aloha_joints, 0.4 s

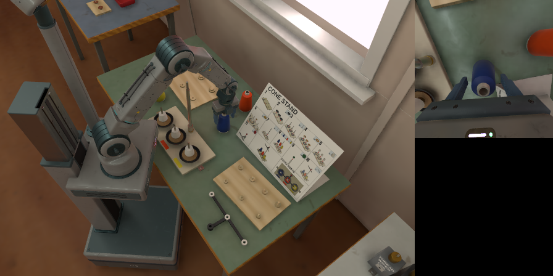R joints -30 40 8 106 -7 34 102, 466 294 82, -1 1 -100, 87 50 0, 76. Torso joints 496. Base. Camera 444 -636 1236, -4 58 -82, 100 6 0
[-0.520, 0.702, 0.131, 1.848, -0.129, 0.598, 1.777, 0.69, 0.496, 0.000, 0.000, 0.000]

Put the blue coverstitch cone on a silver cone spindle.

[-0.520, 0.703, 0.131, 1.849, -0.129, 0.595, 1.777, 0.33, 0.497, 0.000, 0.000, 0.000]
